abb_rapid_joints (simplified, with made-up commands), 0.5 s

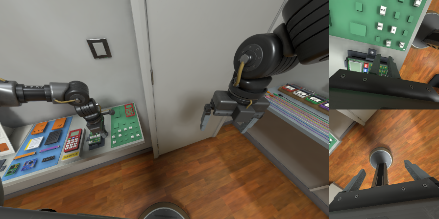R joints 136 27 -97 134 -70 39 -159, 354 -158 320, 0 0 -100, 0 -100 0, 110. L joints 105 51 -123 110 -67 2 -99, 470 380 53, 0 0 -100, -91 -41 0, 20. Torso joints 823. Camera 133 6 595, 72 5 -69, 7 -100 0
T_ROB_R: MoveAbsJ [136.2,27.3,-96.9,133.5,-70.0,39.3,-159.1], v10, fine, tool0;
T_ROB_R: g_MoveTo 110.0;
T_ROB_L: MoveAbsJ [105.2,51.1,-123.4,110.3,-66.7,1.8,-99.1], v10, fine, tool0;
T_ROB_L: g_MoveTo 20.1;
Set_torso [823.3];

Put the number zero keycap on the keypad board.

T_ROB_L: MoveAbsJ [99.8,34.5,-119.0,97.5,-65.7,5.1,-93.8], v300, fine, tool0;
